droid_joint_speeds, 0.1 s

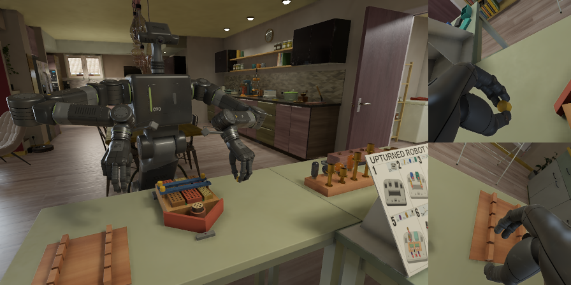R joints 78 59 -91 126 -139 87 -86, 430 -259 152, 0 -1 -100, 91 -42 0, 50, tips 15 14 124, 24 79 125, 6 79 125, -10 40 66, -22 39 59. L joints 62 33 -72 103 31 -87 74, 516 120 122, 1 0 -100, -99 -17 -1, 11, tips 15 -31 124, 24 -57 125, 6 -57 125, -10 -42 56, -22 -42 51. Torso joints 357. Base. Camera 1147 -336 462, -84 47 -26, 49 87 -1

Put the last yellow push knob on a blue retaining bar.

[0.00, 0.00, 0.00, 0.00, 0.00, 0.00, 0.00, 0.48, 0.000, 0.000, 0.000, 0.000, 0.000, 0.000, 0.000, 0.000, 0.000, 0.000, 0.000, 0.000, 0.000, 0.000, 0.000, -0.16, -0.22, -0.08, 0.49, -0.31, -0.60, 0.57, 1.00, 0.000, 0.000, 0.000, 0.000, 0.000, 0.000, 0.000, 0.000, 0.000, 0.000, 0.000, 0.000, 0.000, 0.000, 0.000, -0.001, 0.000, 0.000, 0.00]
